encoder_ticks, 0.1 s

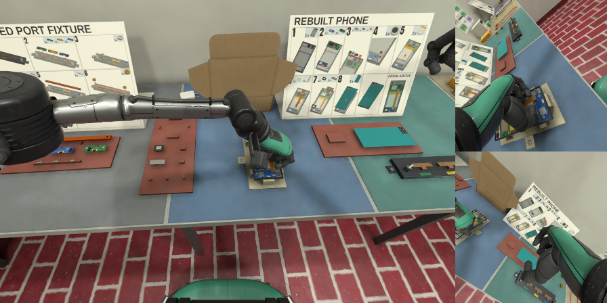R joints 134 95 -103 122 -92 76 -161, 434 -358 291, -1 0 -100, 98 17 -1, 24, tips 17 20 106, 16 73 108, 6 44 74, -10 40 66, -21 39 59. L joints 88 17 -101 91 85 -44 -8, 436 -113 30, -2 7 -100, -15 99 7, 9, tips 17 -30 106, 18 -64 108, 6 -43 74, -10 -40 66, -22 -39 59. Torso joints 232. Base. Head 0 45. Camera 139 0 495, 60 0 -80, 0 -100 0
3571,3132,876,3440,1006,2914,212,24,17,20,106,16,73,108,6,44,74,-10,40,66,-21,39,59,3044,2242,904,3079,3012,1544,1952,9,17,-30,106,18,-64,108,6,-43,74,-10,-40,66,-22,-39,59,232,0,0,2048,2048,2560

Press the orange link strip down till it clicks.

3571,3132,876,3440,1006,2914,212,24,17,20,106,16,74,108,6,44,74,-10,40,66,-21,39,59,3045,2248,904,3084,3011,1544,1952,9,17,-30,106,17,-64,108,6,-43,74,-10,-40,66,-22,-39,59,232,0,0,2048,2049,2558
